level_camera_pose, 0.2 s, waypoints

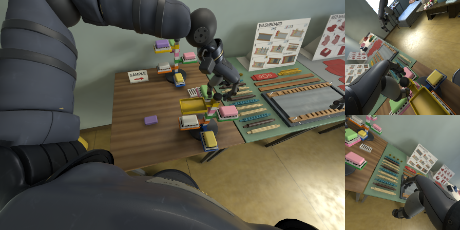R 498 275 167, 1 100 0, 6 0 100, 70, tips 15 4 125, 23 89 126, 6 89 125, -10 40 66, -22 39 60. L 166 313 284, 0 100 0, -99 0 12, 38, tips 15 -20 124, 24 -73 125, 7 -73 125, -10 -40 66, -22 -39 59. Base. Head 18 57. Camera 1375, 0 84 54, 100 0 0
R625569292501600500506500600070t500500500i500500500m500500500r500500500l500500500 L541578321500600500401500512038t500500500i500500500m500500500r500500500l500500500 B500500500 E500500

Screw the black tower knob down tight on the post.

Rm500499500 L541578321500600500402500479038t499501500
